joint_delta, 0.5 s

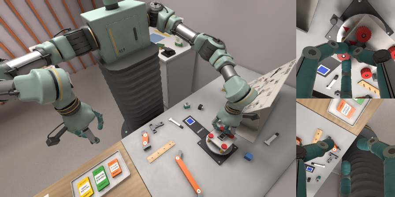R joints 105 67 -100 122 -119 110 19, 399 -336 313, 0 0 -100, -100 0 0, 44, tips 0 -30 146, 26 15 146, -26 15 146. L joints 67 18 -72 57 99 -105 -130, 619 159 112, 0 0 -100, 94 -33 0, 13, tips 0 12 145, 13 3 142, -17 -8 146. Torso joints 440. Base. Camera 742 -255 725, -63 30 -72, 55 82 -14

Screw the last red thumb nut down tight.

R501500501504500501504501t500499500i500500500m500500500 L498507499511501500523487t500495498i498502499m510501497 B500500500
